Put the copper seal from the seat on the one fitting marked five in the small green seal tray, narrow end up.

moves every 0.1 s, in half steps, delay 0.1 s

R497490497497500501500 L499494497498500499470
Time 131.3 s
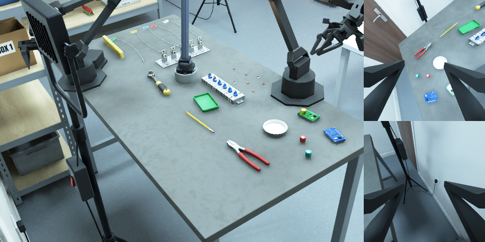C537 R349692601507562422401494486066 L594670553430563468493538592066

L493494496498502499500
L484496492501508498500
L465500490505514498500
L447504488510522497500
L423508491510530495500
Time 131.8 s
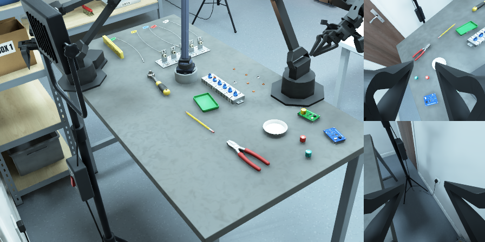C537 R349692601507562422401494486066 L590671553428565474498535594036

L403512494513538494500
L385516503513544492500
L373518512513546492500
L370522523512548489500
L369526536512546489500
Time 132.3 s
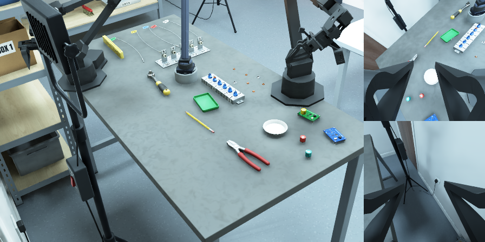C537 R349692601507562422401494486066 L570676554428569500523524594036

L371530549512546489500
L373532562510544489500
L378534573508542488500
L385536583506542487500
L395540591506540489500
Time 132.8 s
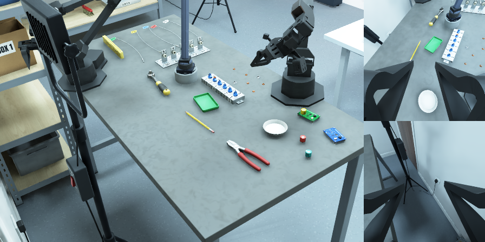C537 R349692601507562422401494486066 L545683566438573528553513584036

L402542595504538489500
L412544603504536489500
L420546610501536490500
L428550617499534489500
L438552620499532491500
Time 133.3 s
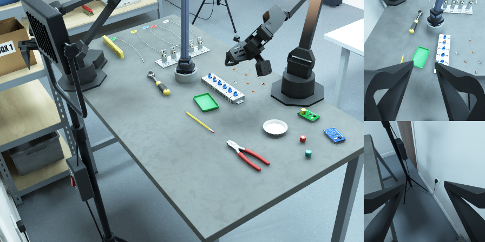C537 R349692601507562422401494486066 L527692586454577544574506567036

L447554624499530491500
L456558624498530493500
L465560621498528493500
L473564617496524492500
L483564606496520494500
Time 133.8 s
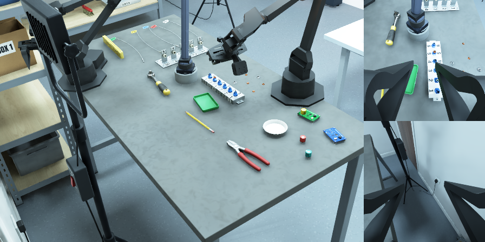C537 R349692601507562422401494486066 L518704610470580551587501549036

L489564594495516496500
L496558575497514497500
L498552556496510499500
L499542540496508499500
L501530528
